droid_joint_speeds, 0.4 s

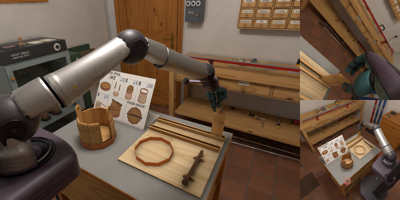R joints 19 71 -8 43 21 27 -41, 778 -281 199, 0 -25 -97, 100 3 0, 24, tips 15 27 125, 23 66 126, 6 66 125, -10 40 66, -21 39 60. Torso joints 842. Base. Camera -78 -475 669, 74 49 -46, 54 -84 -3

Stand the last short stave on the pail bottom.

[0.01, 0.09, -0.02, -0.13, -0.01, 0.04, 0.04, 0.76, 0.000, 0.000, 0.000, 0.000, 0.000, 0.000, 0.000, 0.000, 0.000, 0.000, 0.000, 0.000, 0.000, 0.000, 0.000, 0.000, 0.000, 0.000, 0.000]
